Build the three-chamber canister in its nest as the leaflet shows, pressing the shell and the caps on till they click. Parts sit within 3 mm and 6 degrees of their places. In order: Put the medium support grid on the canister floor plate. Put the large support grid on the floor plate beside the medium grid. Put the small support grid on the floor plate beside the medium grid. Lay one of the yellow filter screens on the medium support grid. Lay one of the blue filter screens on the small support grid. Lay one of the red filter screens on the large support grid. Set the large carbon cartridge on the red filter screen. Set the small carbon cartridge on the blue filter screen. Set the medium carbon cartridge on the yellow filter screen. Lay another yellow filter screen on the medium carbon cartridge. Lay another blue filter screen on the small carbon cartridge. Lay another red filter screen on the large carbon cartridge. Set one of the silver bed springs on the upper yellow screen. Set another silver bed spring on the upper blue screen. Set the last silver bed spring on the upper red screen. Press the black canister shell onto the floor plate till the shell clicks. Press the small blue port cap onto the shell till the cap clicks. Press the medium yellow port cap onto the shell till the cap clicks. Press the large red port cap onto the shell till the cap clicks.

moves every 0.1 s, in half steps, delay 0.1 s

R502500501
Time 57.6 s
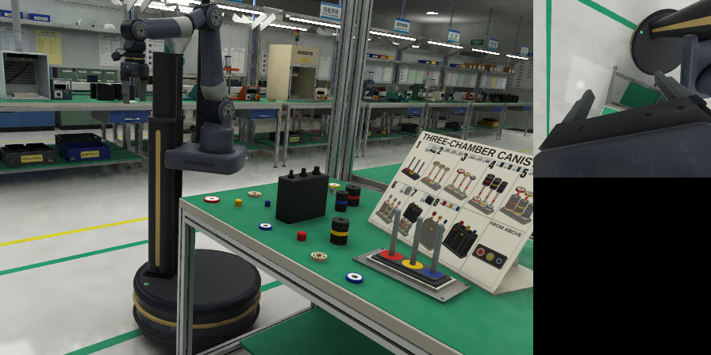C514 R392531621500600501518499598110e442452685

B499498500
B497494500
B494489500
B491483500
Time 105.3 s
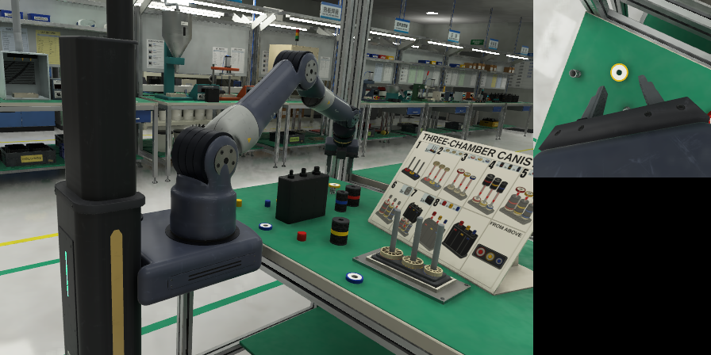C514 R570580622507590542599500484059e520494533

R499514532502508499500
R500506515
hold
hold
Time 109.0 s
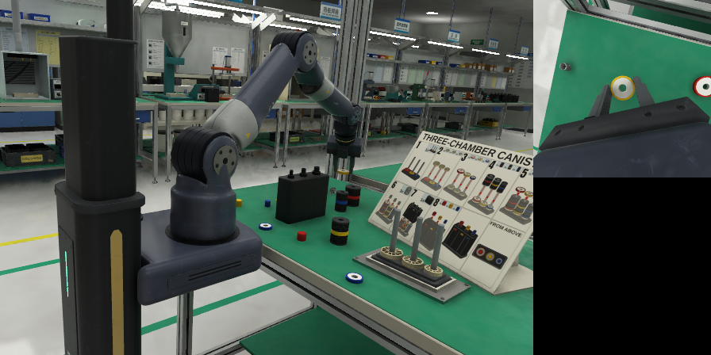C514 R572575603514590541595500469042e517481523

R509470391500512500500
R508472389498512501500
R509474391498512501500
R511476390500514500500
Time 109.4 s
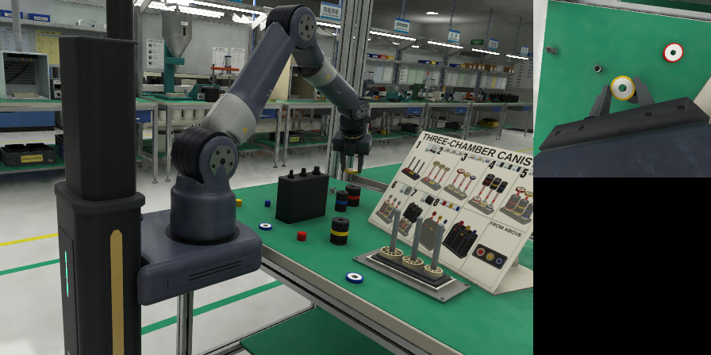C514 R574569580517590540592500460042e513469509

R510478388500514500500
R509480391498512501500
R508482389498512501500
R508484387500514500500
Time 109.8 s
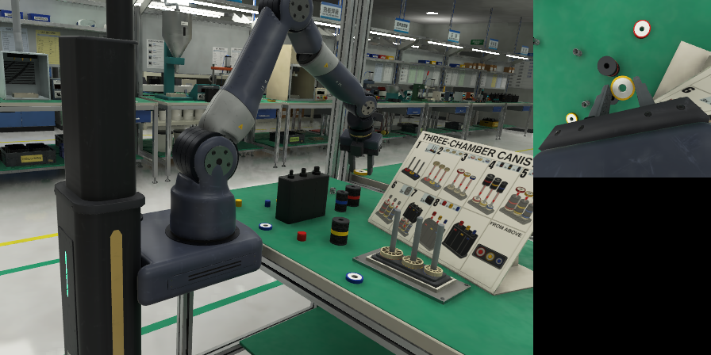C514 R576564556521590538588500452042e508462496

R510486388500514500500
R511486390498512501500
R510486388498512501500
R509486386500514500500
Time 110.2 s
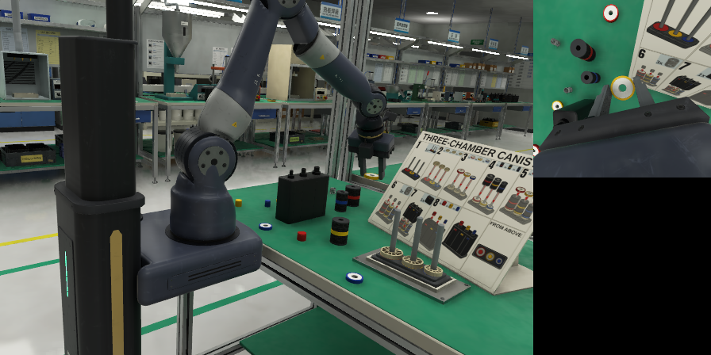C514 R578561533524590536583500444042e503457485

R510488388500514500500
R510490388498512499500
R510492388498512501500
R511492390500512500500
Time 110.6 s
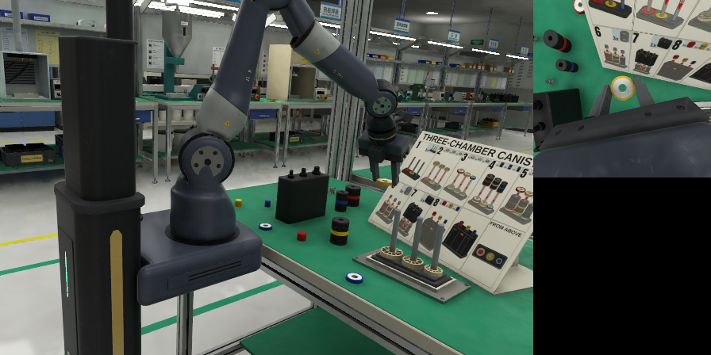C514 R581559508528590534577500436042e499454476

R512492388500512500500
R510494388498512501500
R509496386498512501500
R508498389498510501500
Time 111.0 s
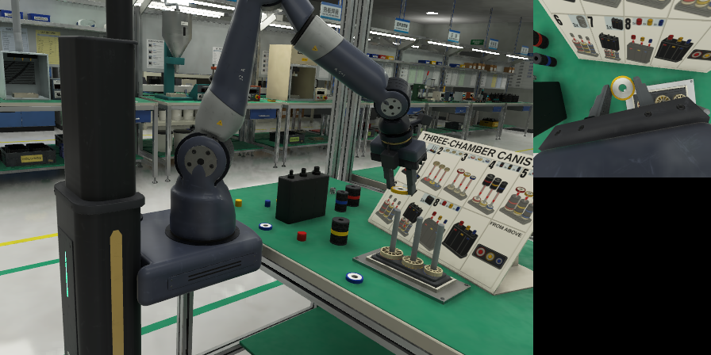C514 R583557485530590531571501429042e498454469

R506500402500508500500
R505502415499508498500
R504502438498506499500
R502502460498504501500
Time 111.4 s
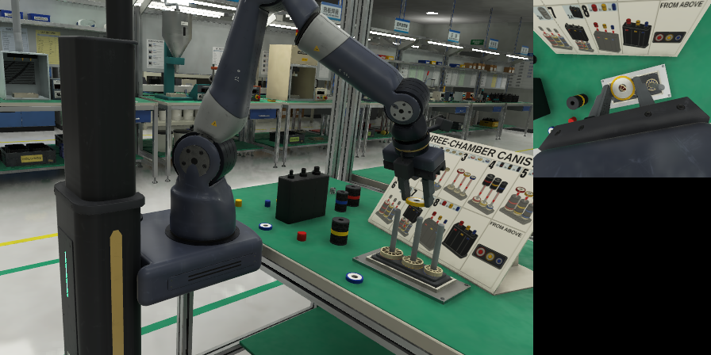C514 R585557463533590529566501425042e500455463

R501502481
R500500494
hold
hold
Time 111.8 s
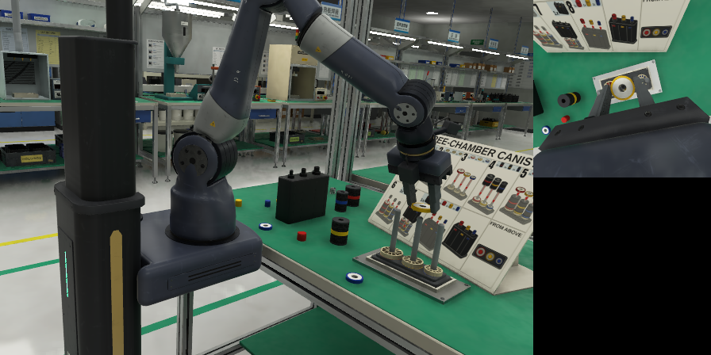C514 R585557458533590528564500424042e501455461

hold
hold
R499500502
R499502504
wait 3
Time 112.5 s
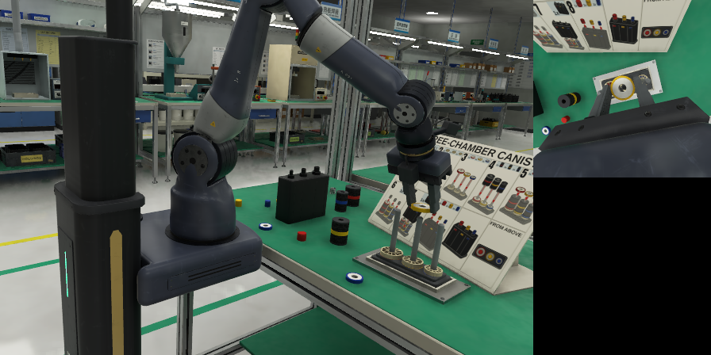C514 R585558458533590528564500424042e501455462

R498506501
R498514501
R500520500
R499524498
R499528498
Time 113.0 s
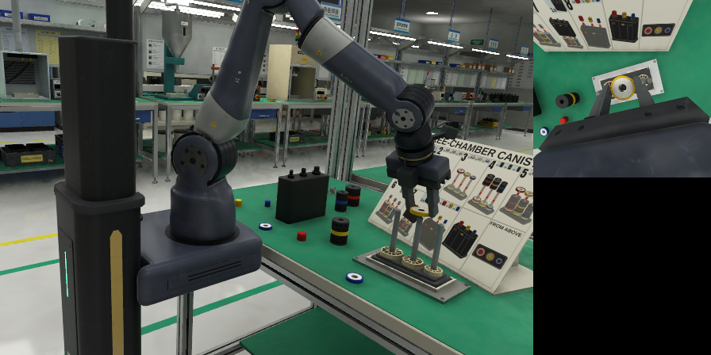C514 R585560458533590528565500424042e502456461

R500532500
R500542500
R498554501
R498566501
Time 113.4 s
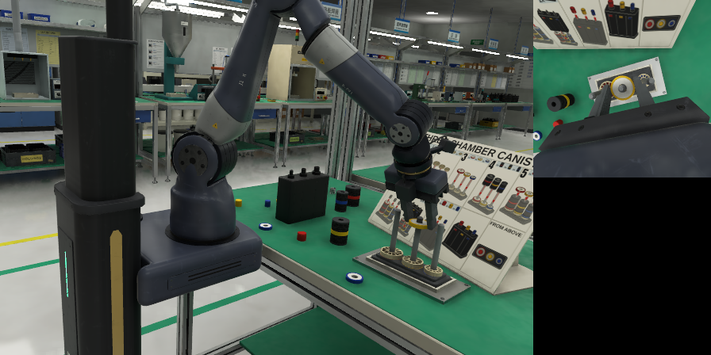C514 R585568458533590528565500424042e507458460

R498570501
R500560500
R500544500
R498526501
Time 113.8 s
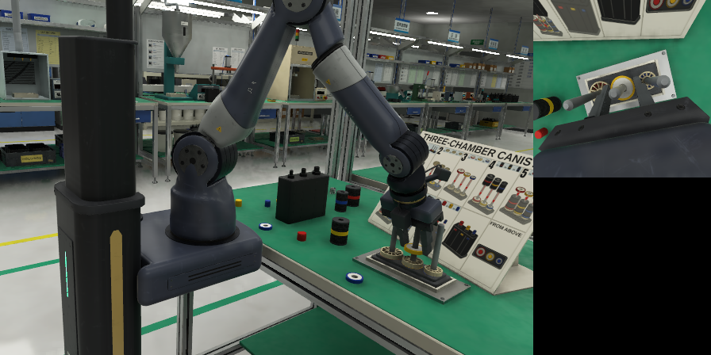C514 R585582458533590528565500424042e516463457

R498514501
hold
hold
hold
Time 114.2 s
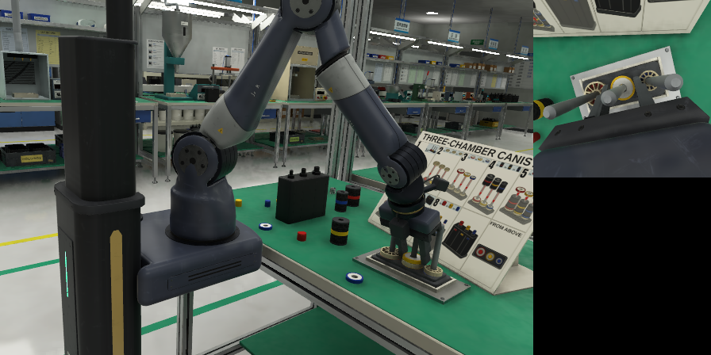C514 R585586458533590528565500424042e519465456

R500500500500500500510
R500500500500500500506
hold
hold
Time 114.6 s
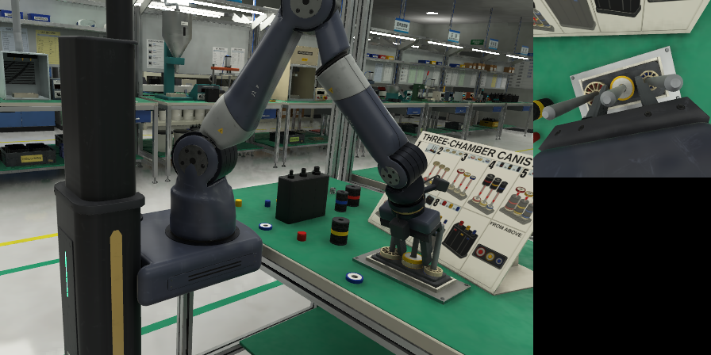C514 R585586458533590528565500424048e519465456

R498490501
R498478501
R498460501
R500438500
R500416500500500500504
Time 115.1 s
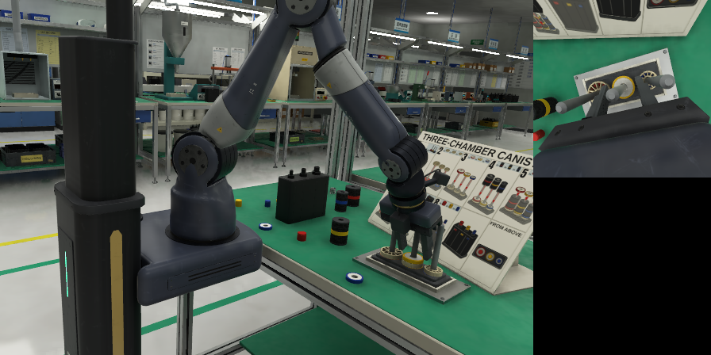C514 R585581458533590528565500424048e516463457

R500404500
R488418495500494500500
R469452486500484500500
R451494477500474500500
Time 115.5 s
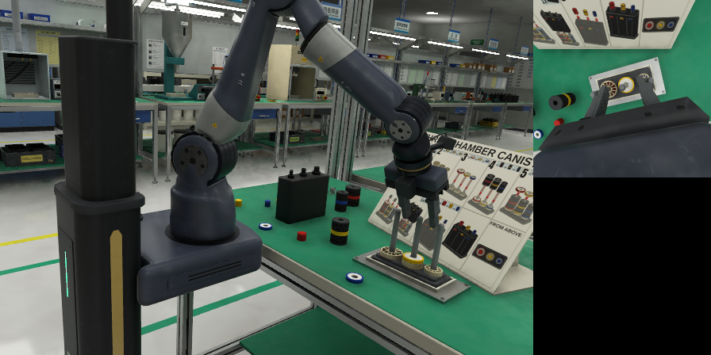C514 R584563458533590529566500425052e504457460

R440526474500468500500
R435544478500464500500
R437550486500464500500
R438552488500464500500
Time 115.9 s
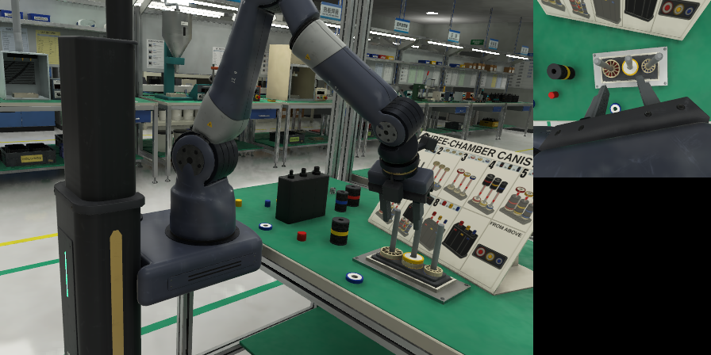C514 R572566453526590535581500441052e501456457

R438552489501464502500
R443548492501464502500
R448542493500468500500
R458534494500476500500
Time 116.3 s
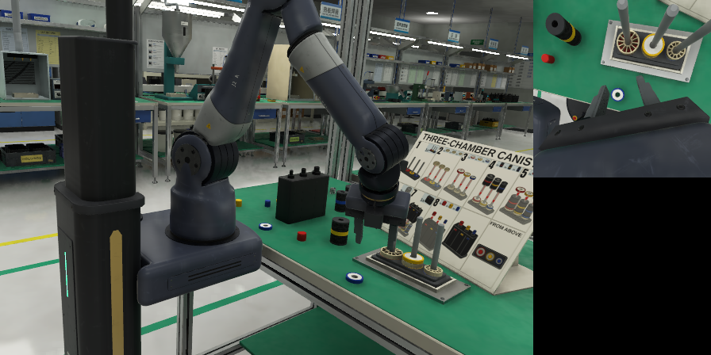C514 R559577450515590542594500465052e505459452

R472524496500484500500
R483514499498490501500
hold
hold
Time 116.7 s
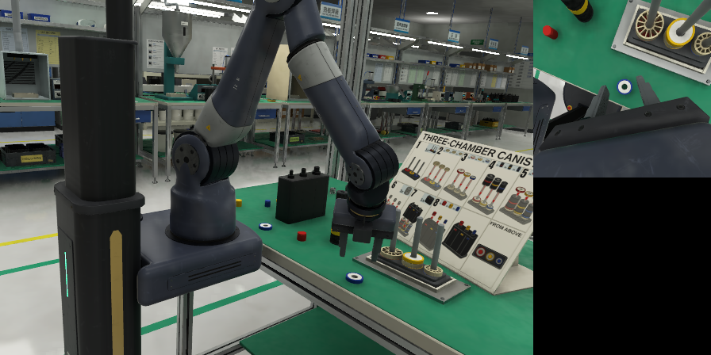C514 R553583449510590543598500478052e507460448

hold
R500514500
R500530500
R500542500
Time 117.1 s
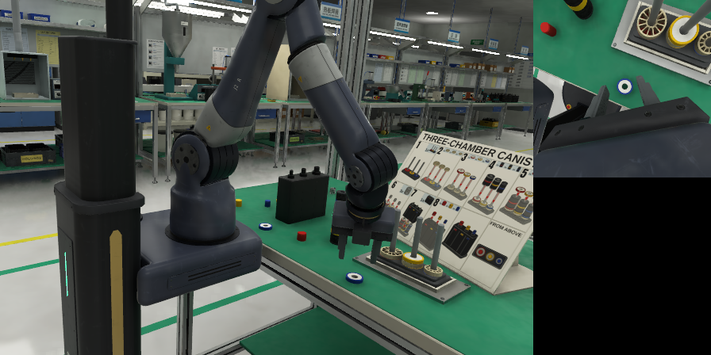C514 R553585449509590543598500478052e508461448

R500546500
R500536500
R500522500
R500510500500500500500
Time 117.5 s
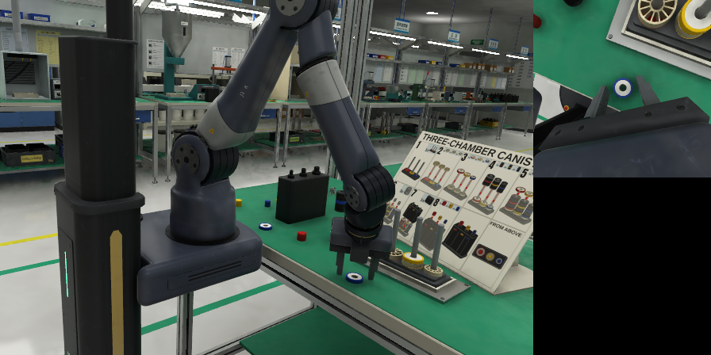C514 R553593449509590543598500478052e514465444

hold
hold
R498498501500500500479
hold
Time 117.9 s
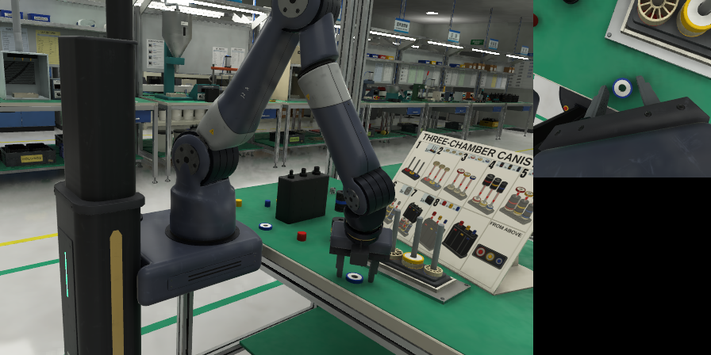C514 R553594449509590543598500478052e515466443

hold
hold
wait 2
R501498502500500500495
R501486502
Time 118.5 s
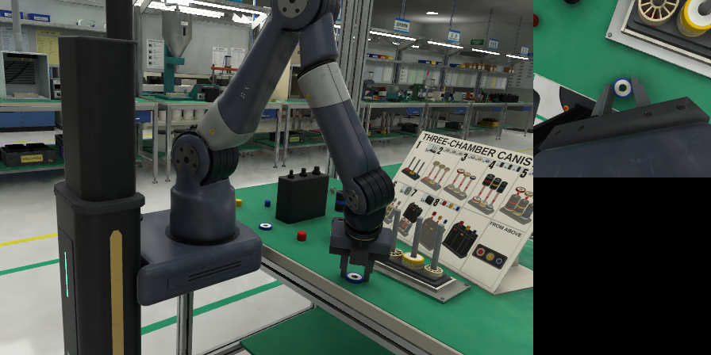C514 R553594449509590543598500478035e515466443

R502470499
R513450496500494500500
R529436493500490500500
R547426490500484500500
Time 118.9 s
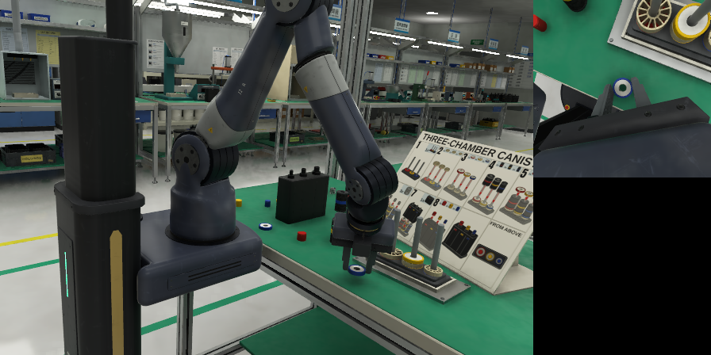C514 R554588449509590543598500480034e512463446

R561420488500480500500
R569420487500478500500
R572424489502478499500
R575428494502478499500
